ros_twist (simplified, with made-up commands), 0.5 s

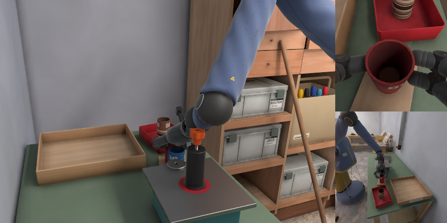R 772 -287 878, 29 -71 -64, -92 -38 0, 48, tips 0 -39 164, 15 32 160, -15 32 160. Camera 727 656 1338, 7 -94 -34, -100 -8 2

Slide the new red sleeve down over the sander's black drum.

twist: {linear: {x: 0.000, y: 0.000, z: 0.000}, angular: {x: 0.00, y: 0.00, z: 0.00}}
gripper: {position: 0.031}
thumb: {thumb_x: 0.000, thumb_y: 0.012, thumb_z: -0.010}
index: {index_x: 0.000, index_y: -0.011, index_z: -0.002}
middle: {middle_x: 0.000, middle_y: -0.009, middle_z: -0.002}
